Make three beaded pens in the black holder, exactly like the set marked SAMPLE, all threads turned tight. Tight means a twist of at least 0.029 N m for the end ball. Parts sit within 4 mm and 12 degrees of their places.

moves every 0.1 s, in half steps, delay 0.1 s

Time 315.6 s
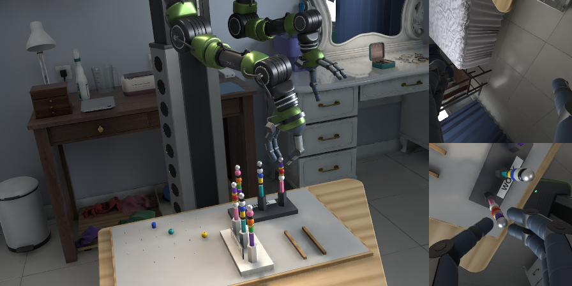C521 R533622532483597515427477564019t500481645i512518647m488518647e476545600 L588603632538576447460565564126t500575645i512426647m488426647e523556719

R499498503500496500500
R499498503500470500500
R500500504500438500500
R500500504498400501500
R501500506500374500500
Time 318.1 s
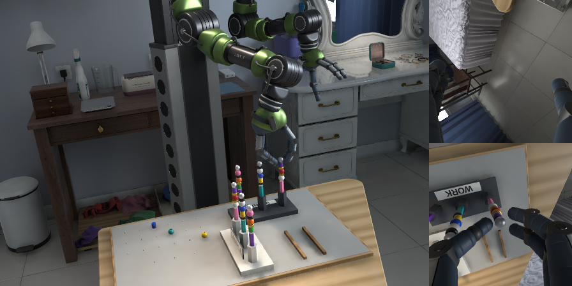C521 R532622532522597509591476535019t500482646i512518647m488518647e481541597 L588603632538576447460565564126t500575645i512426647m488426647e523556719

R502498496498346501500
R502498496498346501500
R503498498497346499500
R503498498497348499500
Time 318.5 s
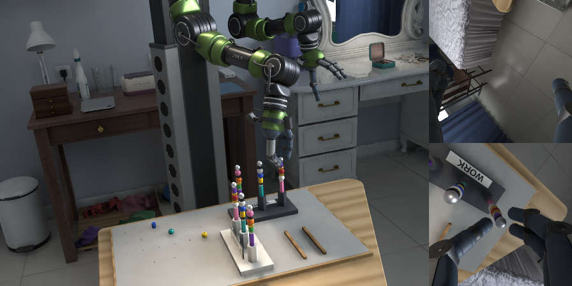C521 R533622532508597522536476590019t500482646i512518647m488518647e479543599 L588603632538576447460565564126t500575645i512426647m488426647e523556719

R503498501497360499500
R503498501496380498500
R502498499496418498500
hold
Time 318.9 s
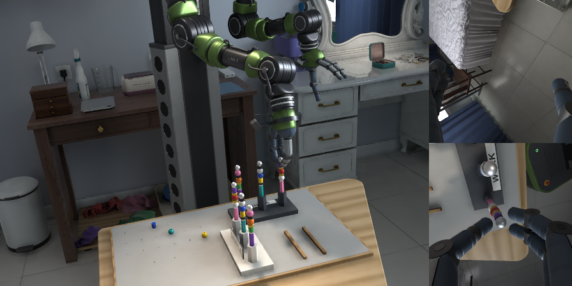C521 R533622532492597522467476591019t500482646i512518647m488518647e477545601 L588603631538576447460565564126t500575645i512426647m488426647e523556719

hold
R498500501500494500500
hold
hold
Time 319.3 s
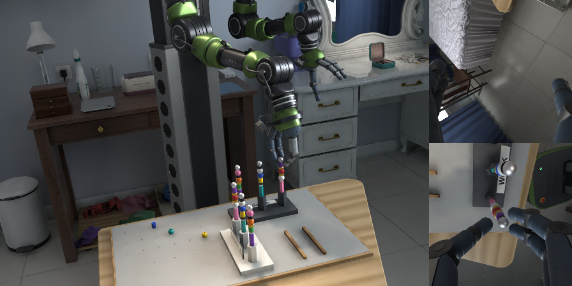C521 R533622532490597520455478587019t500482646i512518647m488518647e477545601 L588603631538576447460565564126t500575645i512426647m488426647e523556719

Rt500504500i500496500m500495500
Rt500505500i500495500
Rt500505500i500495500m500495500
Rt500505500i500495500m500494500
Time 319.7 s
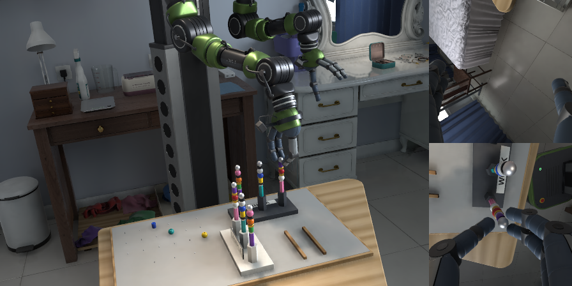C521 R533622532489597520455477586010t500486646i512514647m488513647e477545601 L588603631538576447460565564126t500575645i512426647m488426647e523556719

Rt500505500i500495500m500495500
Rt500505500i500495500m500494500
Rt500500499i500499500m500494500
Rt500503499i500498499m500498499
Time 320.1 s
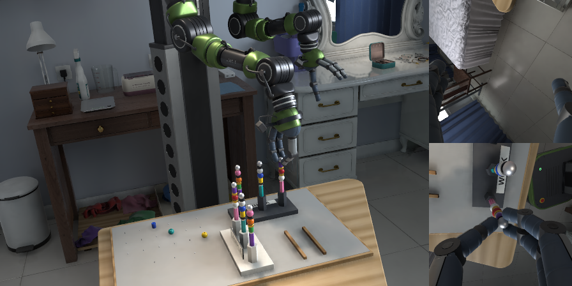C521 R533622532489597520455477587004t500489646i512511647m488509648e477545601 L588603632538576447460565564126t500575645i512426647m488426647e523556719

Rt500506497i500495498m500497498
Rt500507497
R498498501500504500500m500496498
R497498502500530500500
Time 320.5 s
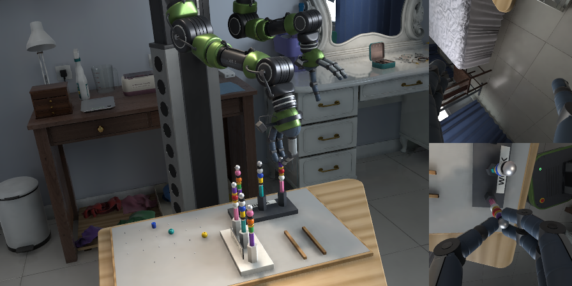C521 R533622532489597520456477587002t500490645i512510647m488509647e477545601 L588603631538576447460565564126t500575645i512426647m488426647e523556719

R494498501500562500500i500495498
R492498502500598500500
R492498502500626500500
R492498502500642500500
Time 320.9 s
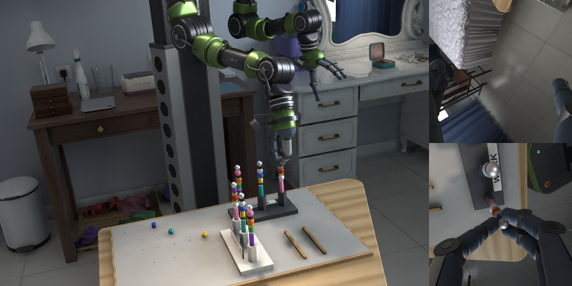C521 R533622532499597523494476597001t500490645i512510647m488508647e478545600 L588603631538576447460565564126t500575645i512426647m488426647e523556719

R491496501498652501500
R492496502498654501500
R492498502498656501500
R493498504499656503500
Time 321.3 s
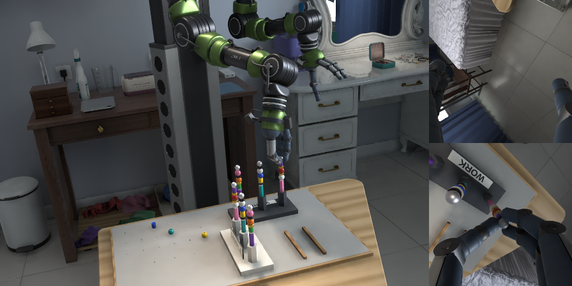C521 R532622532516597517566476571001t500490645i512510647m488508647e480543599 L588603631538576447460565564126t500575645i512426647m488426647e523556719

R494498506499656503500
R497498506499656503500
R496498509501656502500
R498498508501654502500
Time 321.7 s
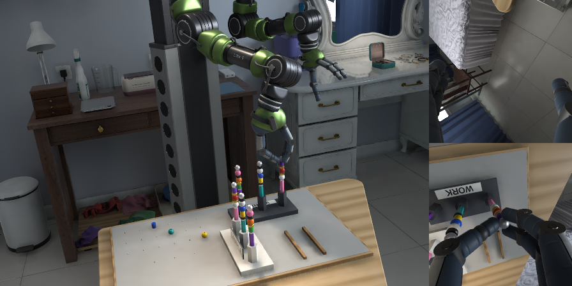C521 R532622533523597499597477499001t500490645i512510647m488508647e482541596 L588603632538576447460565564126t500575645i512426647m488426647e523556719

R497498506501654502500
R500498507501654502500
R500498507503656501500
R501496506503656501500
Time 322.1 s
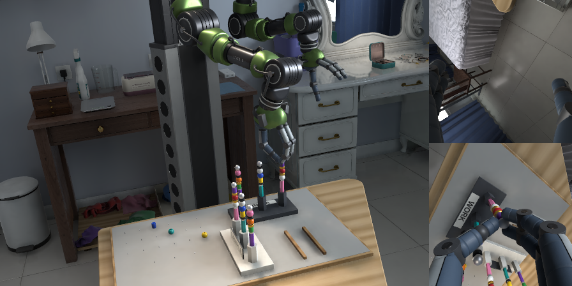C521 R533622533516597482566477428001t500490645i512510647m488508647e482539594 L588603631538576447460565564126t500575645i512426647m488426647e523556719

R503496505503656501500
R505498504503656501500
R504498502502656499500
R504498502502656499500
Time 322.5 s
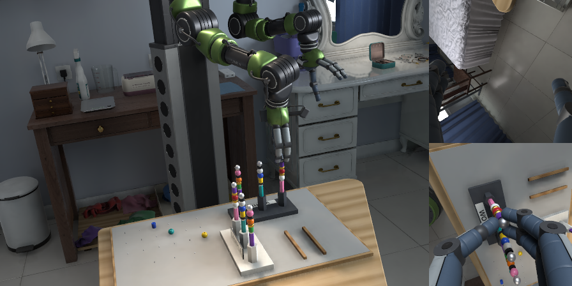C521 R533622533497597477492477403001t500490645i512510647m488508647e481540594 L588603631538576447460565564126t500575645i512426647m488426647e523556719

R503498501502656499500
R503498501502656499500
R504498500501656497500
R503498498499656498500
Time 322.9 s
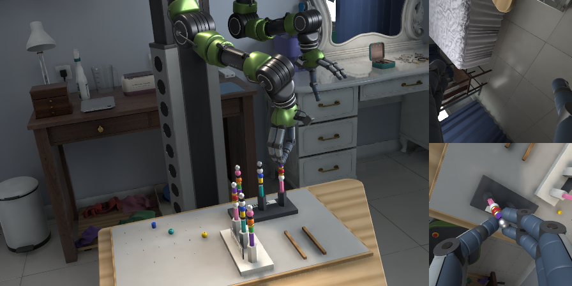C521 R533622533483597485430477433001t500490645i512510647m488508647e479541595 L588603632538576447460565564126t500575645i512426647m488426647e523556719

R502498496499654498500
R501498497499654498500
R501498497499652498500
R501498497499640498500
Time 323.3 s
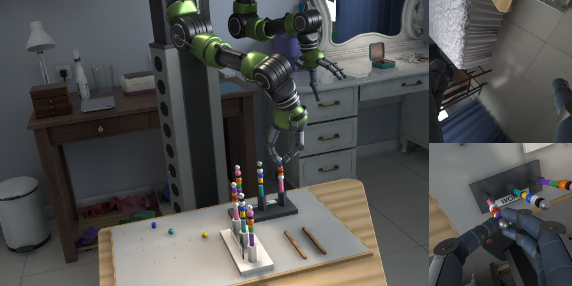C521 R533622532476597504404476516001t500490645i512510647m488508647e477544599 L588603631538576447460565564126t500575645i512426647m488426647e523556719

R501498497498620497500
R501498497498582497500
hold
hold
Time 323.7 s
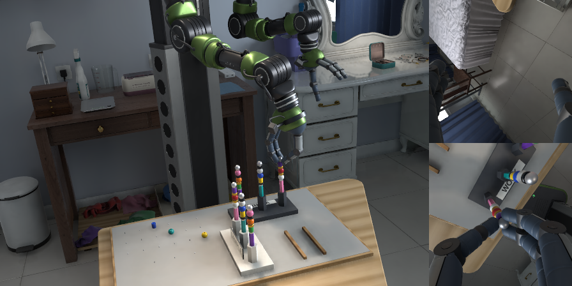C521 R534622532483597515425477562001t500490645i512510647m488508647e476545600 L588603631538576447460565564126t500575645i512426647m488426647e523556719

hold
hold
hold
hold
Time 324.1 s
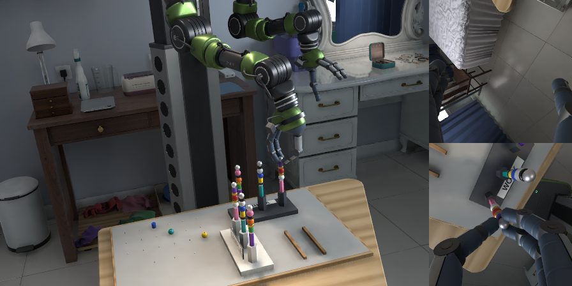C521 R534622532483597515426478564001t500490645i512510647m488508647e476545600 L588603631538576447460565564126t500575645i512426647m488426647e523556719

hold
Rt500502499i500498499m500499499
Rt500496500i500503499m500504499
Rt500492501i500507500m500508500
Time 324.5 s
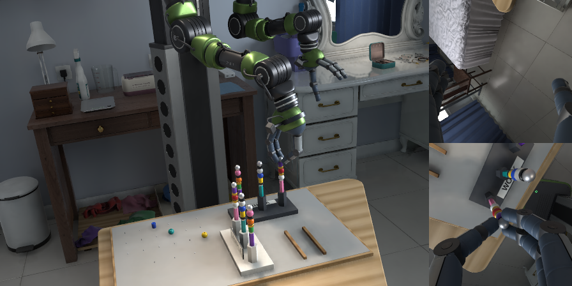C521 R534622532483597515426478564003t500489645i512510646m488509646e476545600 L588603631538576447460565564126t500575645i512426647m488426647e523556719

Rt500492500i500508500m500509500
Rt500494501
Ri500503500
Rt500499500m500501500
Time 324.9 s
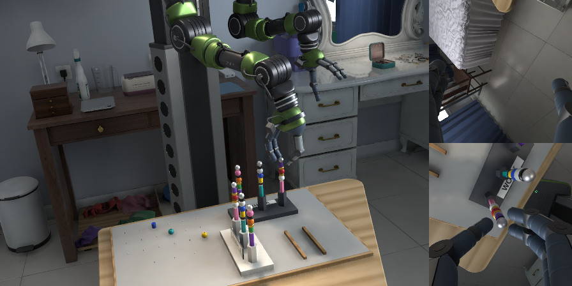C521 R534622532483597515426478564019t500481646i512518646m488518646e476545600 L588603632538576447460565564126t500575645i512426647m488426647e523556719

R498498501500498500500
R499498503500474500500
R500498504500442500500
R500498507500404500500
R500498507500376500500
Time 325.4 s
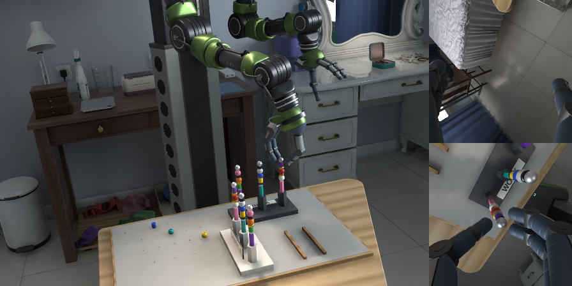C521 R534622532481597512417477551019t500481645i512518646m488518646e476545600 L588603631538576447460565564126t500575645i512426647m488426647e523556719

R500498507500358500500
R501498506499350498500
R501498506501346497500
R500498507501344497500
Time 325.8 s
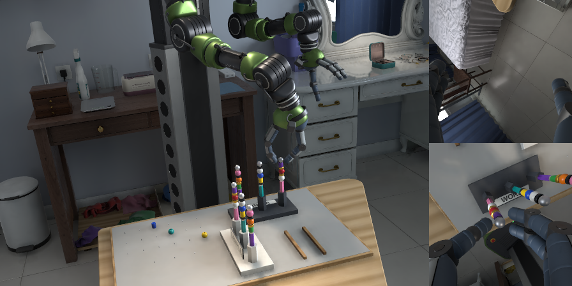C521 R533622533477597496404476483019t500481645i512518646m488518646e477543598 L588603631538576447460565564126t500575645i512426647m488426647e523556719

R497498506501344497500
R495498508502344499500
R494498506502344499500
R494498506503344501500
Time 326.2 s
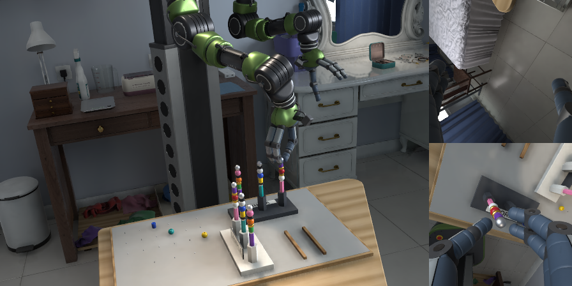C521 R533622533488597480448476418019t500481645i512518646m488518646e479541595 L588603631538576447460565564126t500575645i512426647m488426647e523556719

R493498504503344501500
R493498504503346501500
R492498502503346501500
R493498500503346501500
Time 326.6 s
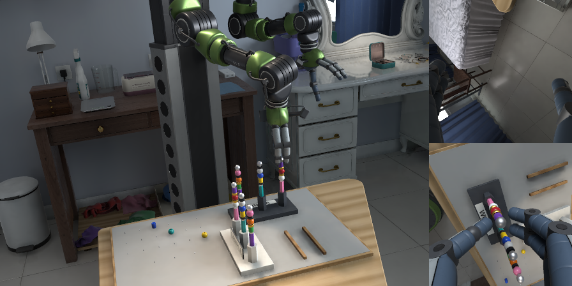C521 R532622533506597477526477406019t500481645i512518646m488518646e481539594 L588603631538576447460565564126t500575645i512426647m488426647e523556719

R495498499501344502500
R495498499501344502500
R495498499501344502500
R495498499499344503500
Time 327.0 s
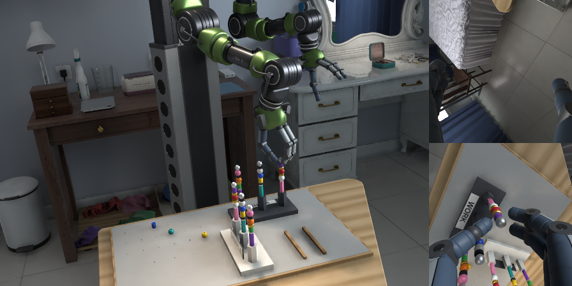C521 R532622533521597490586477455019t500481645i512518646m488518646e482539594 L588603631538576447460565564126t500575645i512426647m488426647e523556720

R496498498499344503500
R498498497498344501500
R498498497498344501500
R500498496498344501500
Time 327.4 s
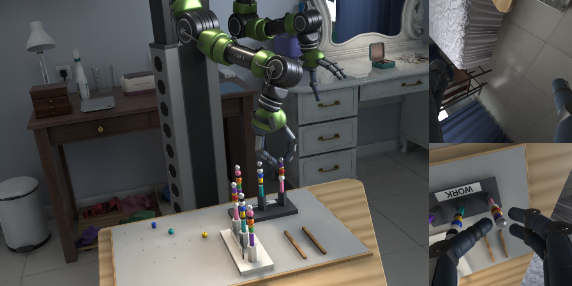C521 R532622532522597508591477533019t500481645i512518646m488518646e481541597 L588603632538576447460565564126t500575645i512426647m488426647e523556719

R502498496498344501500
R502498496498344501500
R503500498497346499500
R503498498497348499500
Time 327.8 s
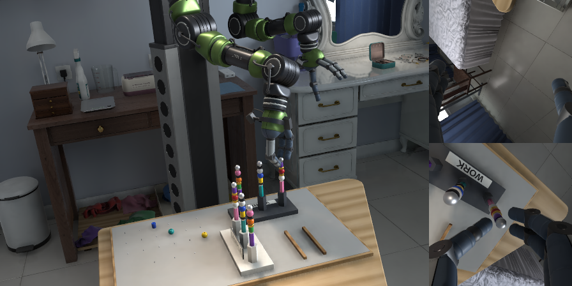C521 R533622532508597522537476590019t500481645i512518646m488518646e479543599 L588603632538576447460565564126t500575645i512426647m488426647e523556719

R503498501497360499500
R503498501497378499500
R502498499496414498500
hold
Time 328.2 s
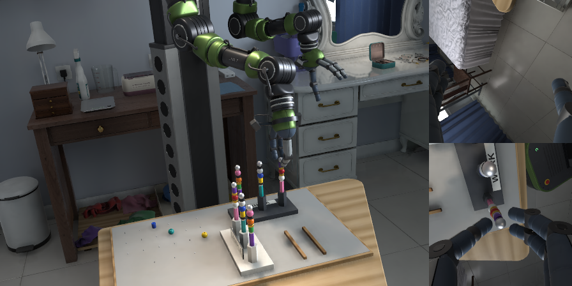C521 R533622532492597522468476592019t500481645i512518646m488518646e477545600 L588603632538576447460565564126t500575645i512426647m488426647e523556719

R499498498499478498500
hold
hold
hold
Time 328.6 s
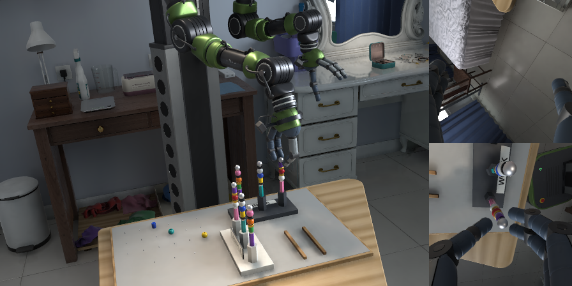C521 R533622532489597520455477586019t500481645i512518646m488518646e477545600 L588603631538576447460565564126t500575645i512426647m488426647e523556719

Rt500503500i500497500m500497500
Rt500504500i500496500m500496500
Rt500504500i500496500m500496500
Rt500504500i500496500m500496500
Rt500504500i500496500m500496500
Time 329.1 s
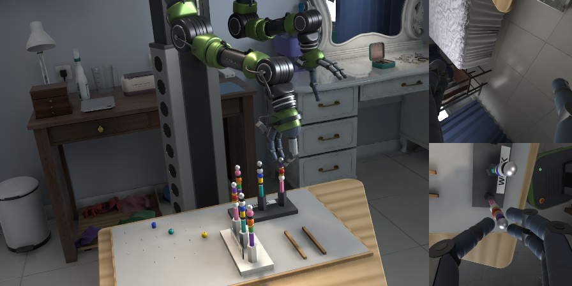C521 R533622532489597520455477586013t500485645i512515646m488515646e477545600 L588603631538576447460565564126t500575645i512426647m488426647e523556719

Rt500504500i500496500m500496500
Rt500504500i500496500m500495500
Rt500502500i500495500m500495500
Rt500501500i500499500m500499500
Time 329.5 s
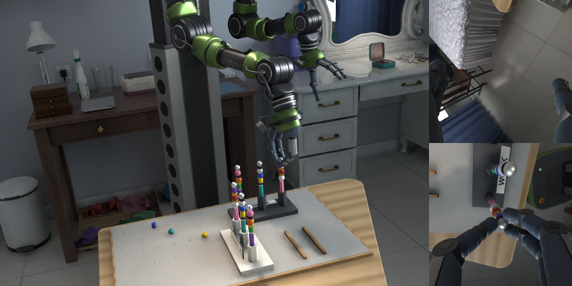C521 R533622532489597520455477586005t500488646i512511647m488511647e477545600 L588603631538576447460565564126t500575645i512426647m488426647e523556719

Rt500504498i500498499m500498499
R499498503500504500500t500506497i500497498m500497498
R497498502500528500500
R495498503500558500500i500496498m500496498
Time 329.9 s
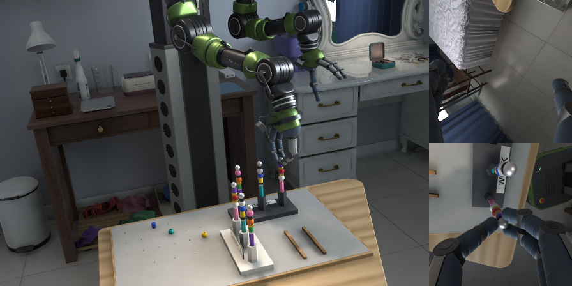C521 R533622532490597520456477587003t500490645i512510646m488510647e477545600 L588603632538576447460565564126t500575645i512426647m488426647e523556719

R492498502500594500500
R492498502500622500500t500505499
R492498502498640501500i500496499
R492498502498648501500
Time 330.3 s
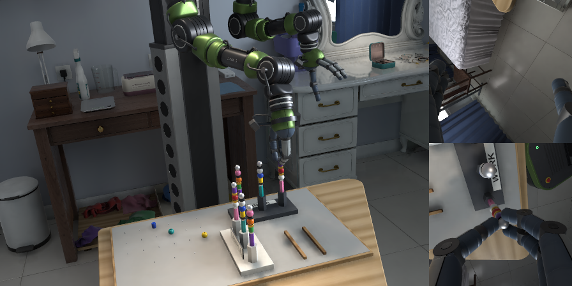C521 R533622532500597524501476597002t500490645i512509646m488509646e478544600 L588603631538576447460565564126t500575645i512426647m488426647e523556719

R492498502498652501500
R492498502498652501500
R493498504498652501500
R494498506499652503500
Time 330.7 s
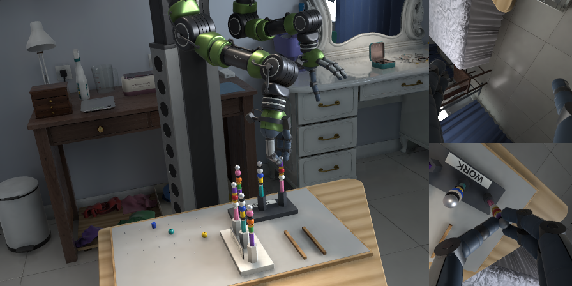C521 R532622533517597516570476567002t500490645i512510646m488509646e480543599 L588603631538576447460565564126t500575645i512426647m488426647e523556719

R497498506499652503500
R497498506501652502500
R497498506501652502500
R498498508501652502500
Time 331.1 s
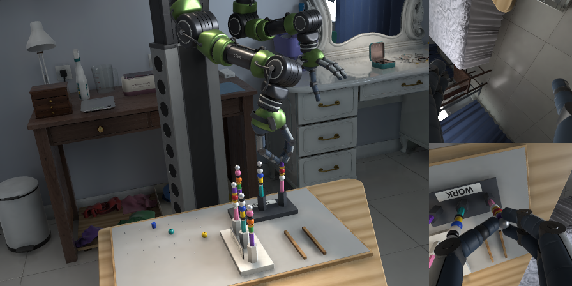C521 R532622533523597498597477496002t500490645i512510646m488509646e482540596 L588603631538576447460565564126t500575645i512426647m488426647e523556719

R500498507501652502500
R500498507503652501500
R501496506502652499500
R501496506502654499500
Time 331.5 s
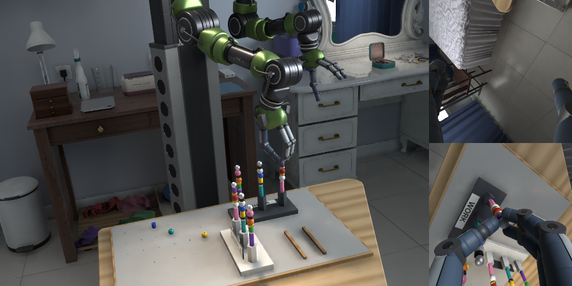C521 R533622533517597484571477434002t500490645i512510646m488509646e482539594 L588603631538576447460565564126t500575645i512426647m488426647e523556719

R503498505502654499500
R505498504502654499500
R504498502502652499500
R504498502502652499500
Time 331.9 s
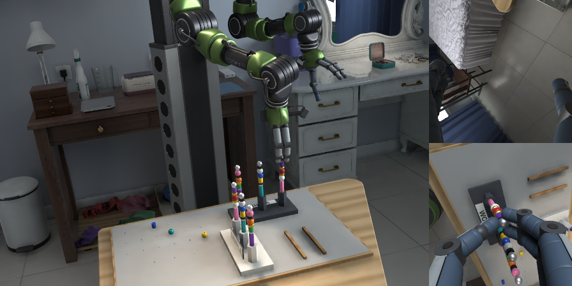C521 R533622533498597477490476403002t500490645i512510646m488509646e480540595 L588603632538576447460565564126t500575645i512426647m488426647e523556720

R503498501502652499500
R503498498502652499500
R503498498501652497500
R502498496501652497500
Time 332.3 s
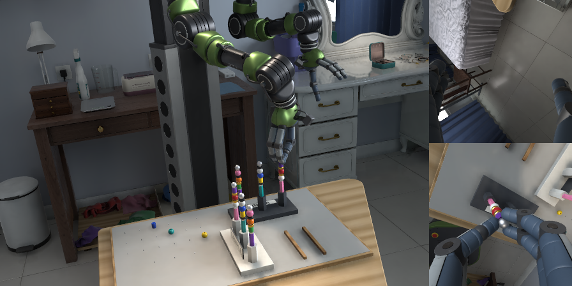C521 R533622533481597486424476440002t500490645i512510646m488509646e478542596 L588603632538576447460565564126t500575645i512426647m488426647e523556719

R502498499499640498500
R501498497499620498500
R502498499499584498500
hold
